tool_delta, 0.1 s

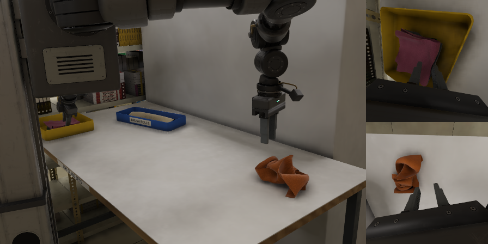R 226 342 954, 0 100 0, -62 0 -78, 35. L -552 457 1581, -29 87 39, 52 48 -70, 26. Base. Camera 514, -1 29 96, 100 4 0

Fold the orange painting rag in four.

R500500500500500500501 L500502484495500500504 B500500500
